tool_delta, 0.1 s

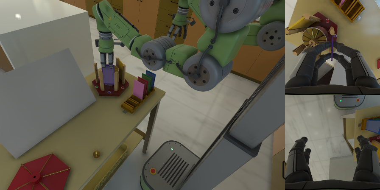R 247 416 944, 0 100 0, -67 0 -74, 126, tips 18 -74 147, 18 74 147, -18 74 147, -18 -74 147. L -131 479 699, 1 100 0, 5 0 -100, 0, tips 18 6 146, 18 -8 146, -18 -8 146, -18 6 146. Base. Camera 1480, 7 69 72, 100 -10 0

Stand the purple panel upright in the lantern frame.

R500500500 L500500535501499500500t500487494i500520490m500518490r500482491 B500500500
